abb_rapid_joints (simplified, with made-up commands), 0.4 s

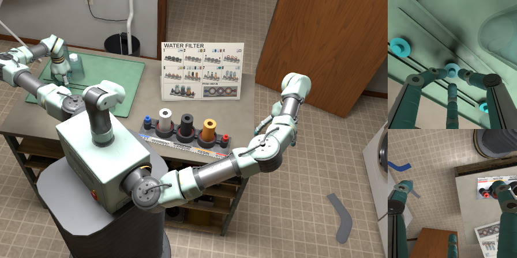R joints 117 31 -108 59 -111 122 74, 599 -283 321, 0 0 -100, 0 100 0, 142, tips 0 -82 147, 71 41 147, -71 41 147. L joints 83 109 -99 91 -114 88 -24, 198 687 59, 0 0 -100, 94 34 0, 23, tips 0 20 147, 17 -10 147, -17 -10 147. Torso joints 383. Base. Camera -267 -609 1321, 48 41 -78, 73 -68 9
T_ROB_R: MoveAbsJ [116.7,31.1,-107.7,59.2,-111.0,122.1,74.2], v10, fine, tool0;
T_ROB_R: g_MoveTo 142.1;
T_ROB_R: Set_thumb [0.0,-81.8,146.7];
T_ROB_R: Set_index [70.7,40.8,146.7];
T_ROB_R: Set_middle [-70.7,40.8,146.7];
T_ROB_L: MoveAbsJ [83.1,108.7,-99.5,90.7,-113.6,87.9,-24.1], v10, fine, tool0;
T_ROB_L: g_MoveTo 23.3;
T_ROB_L: Set_thumb [0.0,19.7,146.5];
T_ROB_L: Set_index [16.9,-9.6,146.7];
T_ROB_L: Set_middle [-17.2,-9.9,147.0];
Set_torso [383.0];
Set_base [0.0,0.0,0.0];

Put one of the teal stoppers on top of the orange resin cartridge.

T_ROB_L: MoveAbsJ [83.1,108.8,-99.4,91.3,-113.7,87.9,-23.6], v10, fine, tool0;
T_ROB_L: g_MoveTo 23.7;
T_ROB_L: Set_thumb [0.0,19.8,147.0];
T_ROB_L: Set_index [17.2,-9.7,146.9];
T_ROB_L: Set_middle [-17.5,-10.1,147.1];
Set_base [0.1,0.0,0.0];
